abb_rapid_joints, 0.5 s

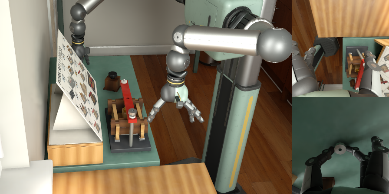R joints 93 60 -124 83 -59 5 -121, 513 -475 24, 1 0 -100, -58 -81 -1, 27, tips 0 -24 145, 23 84 143, 0 21 146, -23 85 143. L joints 129 60 -126 129 -77 14 -47, 413 305 228, 0 0 -100, 93 -36 0, 126, tips 0 76 145, 23 -102 129, 0 -74 146, -23 -100 131. Torso joints 766. Base. Camera 1033 1304 1078, -38 -74 -55, -91 42 6
T_ROB_R: MoveAbsJ [93.4,60.4,-123.8,82.9,-58.8,5.3,-120.7], vmax, fine, tool0;
T_ROB_R: g_MoveTo 27.0;
T_ROB_R: Set_thumb [0.0,-23.8,144.7];
T_ROB_R: Set_index [23.0,83.7,142.8];
T_ROB_R: Set_middle [0.0,20.8,146.2];
T_ROB_R: Set_ring [-23.0,84.6,142.6];
T_ROB_L: MoveAbsJ [129.1,60.0,-126.3,128.7,-77.5,13.6,-46.8], vmax, fine, tool0;
T_ROB_L: g_MoveTo 126.1;
T_ROB_L: Set_thumb [0.0,75.8,144.9];
T_ROB_L: Set_index [23.0,-102.2,129.3];
T_ROB_L: Set_middle [0.0,-74.0,146.4];
T_ROB_L: Set_ring [-23.0,-100.1,131.5];
Set_torso [766.0];
Set_base [0.0,0.0,0.0];

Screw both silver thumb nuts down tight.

T_ROB_R: MoveAbsJ [99.2,65.1,-120.8,99.3,-66.4,0.1,-112.1], vmax, fine, tool0;
T_ROB_R: g_MoveTo 11.6;
T_ROB_R: Set_thumb [0.0,-13.8,141.7];
T_ROB_R: Set_index [23.0,80.0,144.0];
T_ROB_R: Set_middle [0.0,6.8,141.2];
T_ROB_R: Set_ring [-23.0,79.2,144.2];
T_ROB_L: MoveAbsJ [127.1,56.0,-122.2,126.9,-77.8,15.6,-21.5], vmax, fine, tool0;
T_ROB_L: g_MoveTo 117.0;
T_ROB_L: Set_thumb [0.0,67.4,145.1];
T_ROB_L: Set_index [23.0,-102.4,129.0];
T_ROB_L: Set_middle [0.0,-64.5,146.5];
T_ROB_L: Set_ring [-23.0,-102.6,128.9];
Set_base [0.1,0.0,0.0];
